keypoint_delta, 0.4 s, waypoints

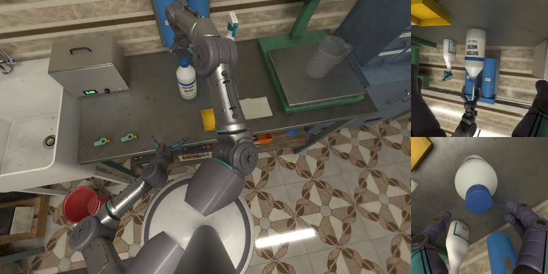R -85 538 544, -3 99 10, -91 -7 42, 56, tips 0 -36 96, 8 31 96, -8 31 96. L -136 638 248, 11 42 90, -99 0 13, 83, tips 0 62 88, 8 -62 89, -8 -62 89. Camera 788, 0 93 36, 100 0 0

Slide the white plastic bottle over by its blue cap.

R499534502488500507512501496t500506500i500492500m500492500 Lt500500500i500500500m500500500
